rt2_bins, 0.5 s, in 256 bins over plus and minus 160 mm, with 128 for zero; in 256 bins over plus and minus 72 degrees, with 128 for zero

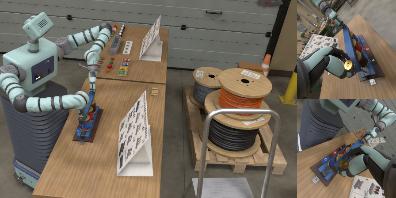R 534 -148 998, 0 1 -100, -57 82 1, 33, tips 13 17 105, 21 63 106, 5 62 105. L 420 96 999, -2 1 -100, -70 71 2, 33, tips 13 -16 105, 21 -62 106, 5 -62 106. Base. Camera 1469 -1170 2085, -37 73 -58, 87 49 6

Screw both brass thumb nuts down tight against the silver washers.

0 128 129 128 128 128 229 151 127 128 128 127 127 128 129 128 128 129 128 128 128 127 229 150 128 128 128 127 129 128 129 127 128 128 128 128
